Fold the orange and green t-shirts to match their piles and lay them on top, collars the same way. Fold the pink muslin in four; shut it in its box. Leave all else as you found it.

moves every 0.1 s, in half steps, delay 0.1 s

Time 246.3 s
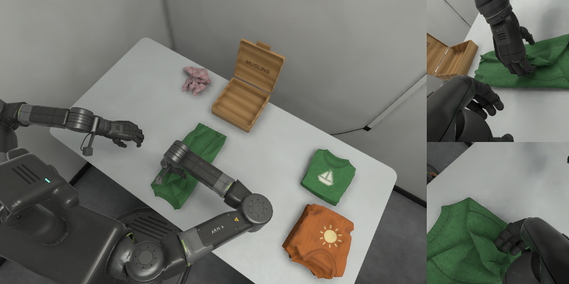C566 R468753327531593480422537551059t515510624i521584625m504584625r487585622l473587609e534700278 L424730350501600501401501488036t515479624i521428625m504428625r487427622l473425609e322691359

R527500480
R527500480
R527500480
R527500480
R527500481
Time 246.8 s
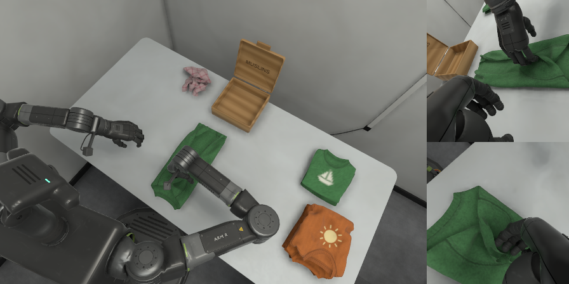C566 R475754322531593480422537551059t515510624i521584625m504584625r487585622l473587609e537699269 L424730350501600501401501488036t515479624i521428625m504428625r487427622l473425609e322691359

R527498481
R526498483
R524496483
R524496483
R523496481
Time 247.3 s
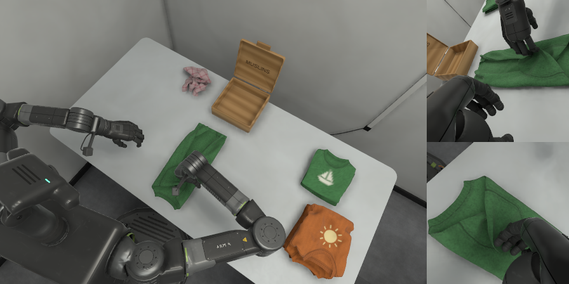C566 R482754318531593480422537551059t515510624i521584625m504584625r487585622l473587609e540697261 L424730350501600501401501488036t515479624i521428625m504428625r487427622l473425609e322691359

R523498481
R522494483
R522478485
R518460486
R516450485e507470479
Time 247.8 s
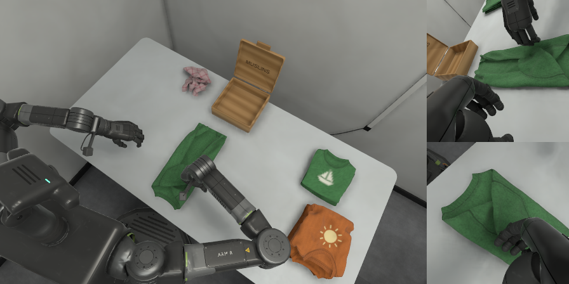C566 R488750313531593480422537551059t515510624i521584625m504584625r487585622l473587609e542694253 L424730350501600501401501488036t515479624i521428625m504428625r487427622l473425609e322691359

R513452487
R510468492
hold
hold
hold
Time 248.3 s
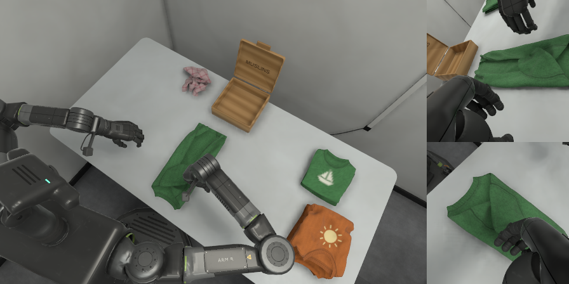C566 R490743312531593480422537551059t515510624i521584625m504584625r487585622l473587609e542690251 L424730350501600501401501488036t515479624i521428625m504428625r487427622l473425609e322691359

hold
L498498498
R498498498
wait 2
B497499495
L497498497 B488495481
L497498495500500500500 B478490463
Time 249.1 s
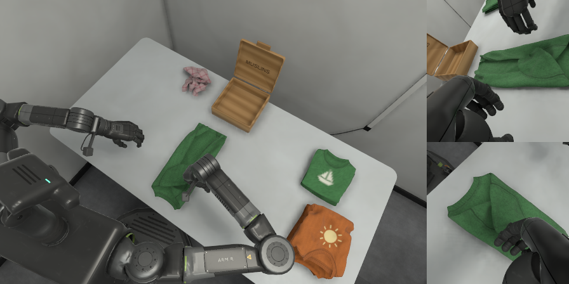C566 R490743310531593479423537552059t515510624i521584625m504584625r487585622l473587609e542690245 L425731349501600500401501489036t515479624i521428625m504428625r487427622l473425609e325691359

L500494490 B470487451
B467486448
B471487455
B481491469
hold
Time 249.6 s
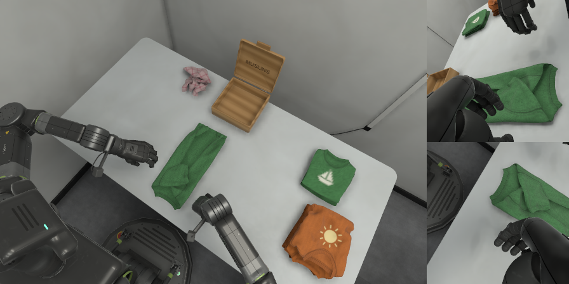C566 R499743277527593475433536564059t515510624i521584625m504584625r487585622l473587609e539690207 L441730326501600501400500506036t515479624i521428625m504428625r487427622l473425609e343691354

hold
hold
hold
hold
hold
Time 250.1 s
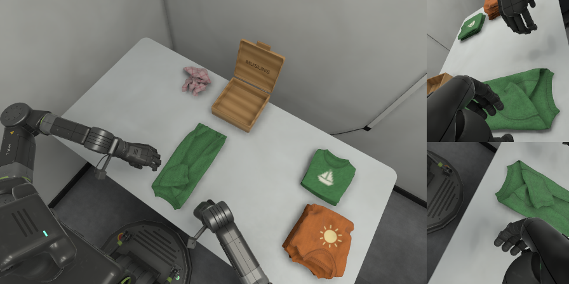C566 R499743277526593474433537564059t515510624i521584625m504584625r487585622l473587609e539690206 L441731327501600500400501507036t515479624i521428625m504428625r487427622l473425609e343691355

hold
hold
hold
hold
R483500511505514503500t500501500i500499500m500499500r500499500l500499500 L499506496498490500500
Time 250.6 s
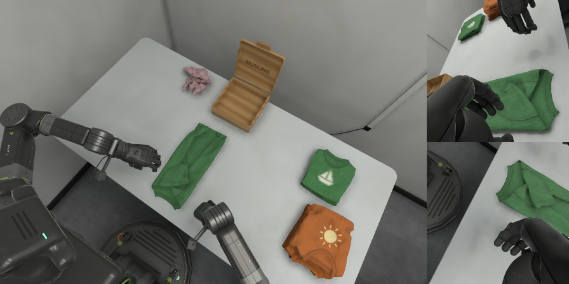C566 R499743276526593474433537565059t515510624i521584625m504584625r487585622l473587609e539690206 L441730326501600500400501507036t515479624i521428625m504428625r487427622l473425609e343691355

R470502522509528506500t500502500i500498500m500498500r500498500l500498500 L502516492496480499500m500499500r500499500l500499500
R463504528510534509500t500506500i500497500m500499500 L502520492496476499500
R463504528512536509500t500503500m500498500r500498500l500498500 L502520492497474497500t500501500i500499500
R461504528514536509500t500503500m500499500r500498500 L500520492495474497500
R463504526512536509500t500506500i500496500m500497500r500497500l500497500 L500520492494476499500
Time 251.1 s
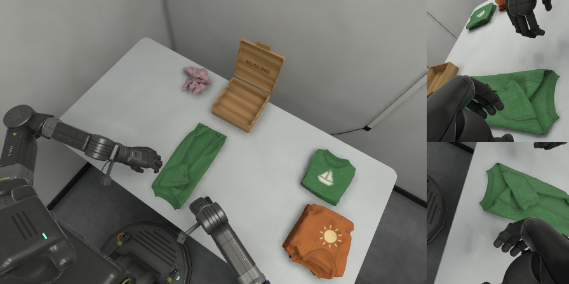C566 R491745283514596477450527582053t515514624i521581625m504582625r487583622l473584609e539693209 L442735325502600497401502488037t515479624i521427625m504427625r487426622l473424609e344695354

R461504526512536509500t500500501i500499500m500500501l500498500 L502522492496476499500
R463504526512534509500t500504500i500497500m500499500r500497500l500498500 L502522492496476499500
R463504526513534507500t500499500i500499500m500498500 L502522492496474499500
R463504526511536507500t500503499i500498500m500498499r500497500l500498500 L502518492496474499500m500499500r500499500l500499500
R461506526512536509500t500507499i500496500m500497500 L500520490494476499500
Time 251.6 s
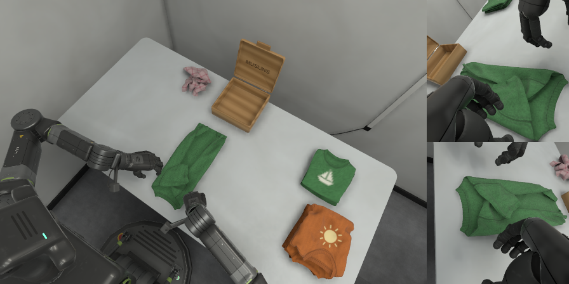C566 R481746290501599485477515596047t515517624i521578625m504580625r487579622l473581609e539698216 L443741323504600493406501466038t515480624i521427625m504427625r487426622l473424609e348701354

R461506526512536509500t500501500i500497500m500496500r500498500l500497500 L500520492494476499500t500501500i500499500
R461504526512536509500t500503500m500499500e491528539 L502520492497474497500
R463504526512534509500t500498500i500499500m500498500r500498500 L502520492497474497500
R463506526512536509500t500501500r500498500l500498500 L502522490496476499500
R464506523511532507500t500505500i500497500m500498500 L502520492496478499500
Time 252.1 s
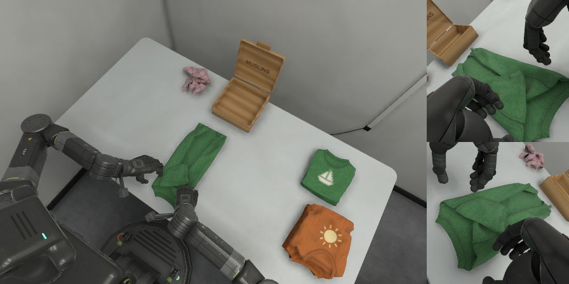C566 R472748298489599497508504600040t515520624i521575625m504577625r487576622l473578609e536707226 L443747321508599490416501446040t515480624i521426625m504426625r487425622l472424609e351708352

R476502515507522504500t500499500i500499500m501500500 L501512494498486500500e513510499
Rm500498500
R498498500i500501500m500499500
L498498498500500500500
hold
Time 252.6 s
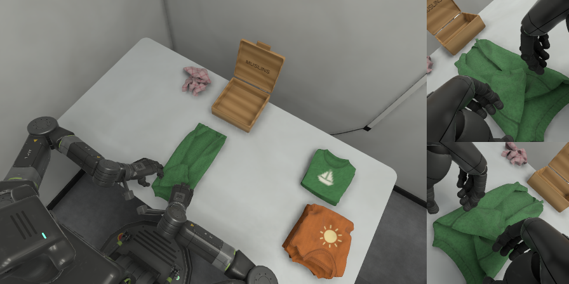C566 R467749301487599503521500598040t515520624i521574625m504575625r487575622l473577609e533711230 L444749320509599489421500439040t515480624i521426625m504426625r487425622l473424609e353709352

R500510500 L498510500
R500530502 L500530502
R502546502 L501546504
R502552502 L501552504
R502540502 L500538502
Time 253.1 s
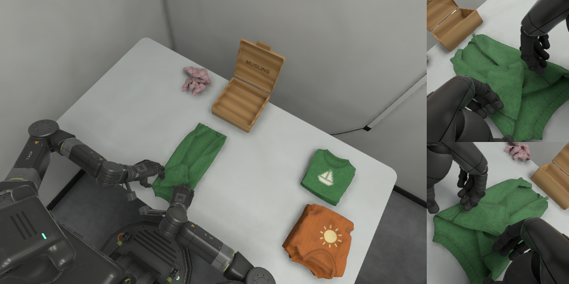C566 R468757302487599503521500598040t515519624i521574625m504575625r487575622l473577609e532715228 L444757321509599489421500439040t515480624i521426625m504426625r487425622l472424609e351714350

R500520500 L498520500
hold
hold
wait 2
L500498500
L502496500
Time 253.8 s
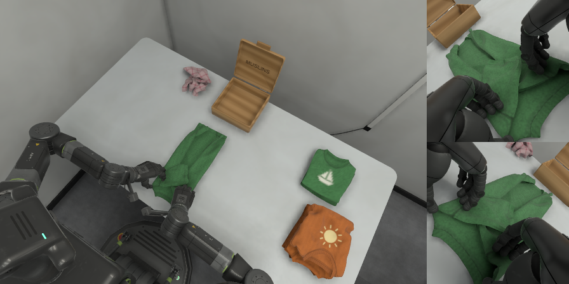C566 R468760302487599503521500598040t515519624i521574625m504575625r487575622l473577609e532716227 L444760321509599489421500439040t515480624i521426625m504426625r487425622l472424609e350715349

hold
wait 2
L498500498
R498502498 L498502498
R498504500 L498506498
R498506500 L500506498
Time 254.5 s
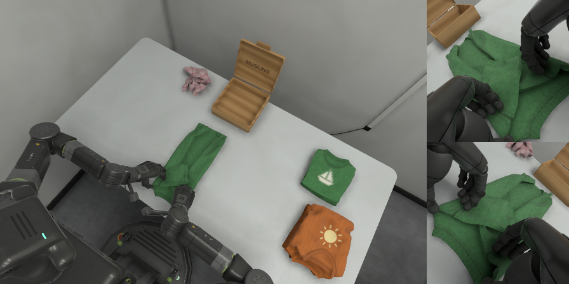C566 R468761302487599503521500598040t515519624i521574625m504575625r487575622l473577609e532717227 L444760321509599489421500439040t515480624i521426625m504426625r487425622l472424609e351715349

R496504499 L500506498
R497504497 L498506498
R498504498500498502500
R498504498 Lm500499501
Rm500500501
